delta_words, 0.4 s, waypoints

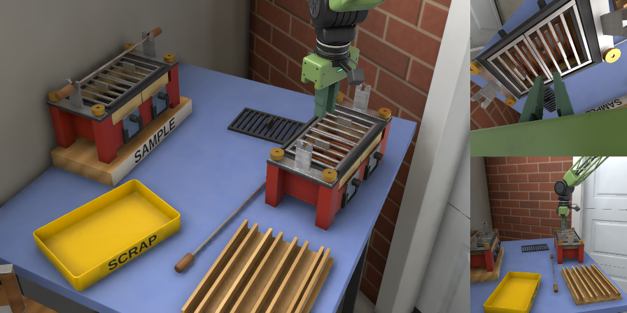R 187 629 972, 0 100 0, -75 0 -66, 18. Base. Camera 797, 1 60 80, 100 -1 0

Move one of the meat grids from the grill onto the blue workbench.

R right 50 up 4 away 35 ccw 14 B500500500
